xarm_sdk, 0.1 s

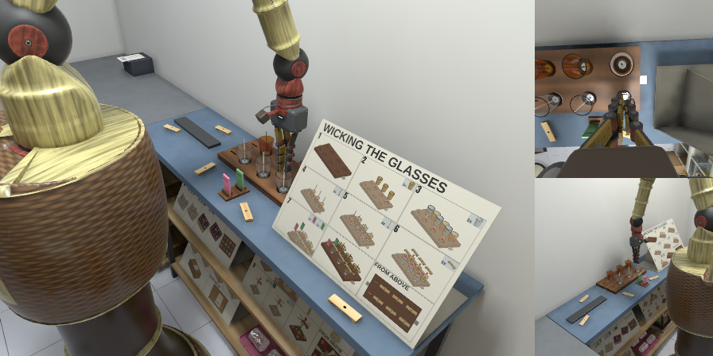R 474 -245 100, 0 0 -100, -27 -96 0, 1. Camera -273 -730 666, 66 49 -57, 60 -80 1
arm.set_servo_cartesian([473.7, -245.3, 99.7, -179.8, 0.1, -15.7])
arm.set_gripper_position(7)

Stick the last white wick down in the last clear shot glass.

arm.set_servo_cartesian([473.8, -245.8, 102.6, -179.8, 0.1, -15.7])
arm.set_gripper_position(0)
